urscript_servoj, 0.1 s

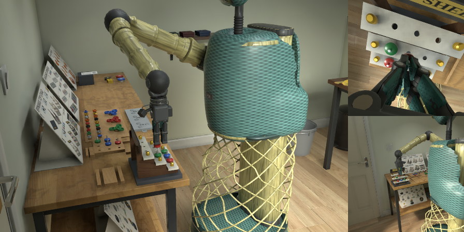R joints 117 7 70 110 -69 -67 -75, 541 197 129, 0 0 -100, -18 -98 0, 5. Torso joints 542. Base. Camera 1031 1366 711, -40 -84 -36, -90 44 -3
servoj([2.0410, 0.1256, 1.2273, 1.9273, -1.2003, -1.1700, -1.3144])
rq_move(244)
set_torso([0.542])
set_base([0.000, 0.000, 0.0000])

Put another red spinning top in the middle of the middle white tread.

servoj([2.0335, 0.1257, 1.2175, 1.9186, -1.2068, -1.1652, -1.3240])
rq_move(255)
set_base([0.000, 0.000, -0.0003])
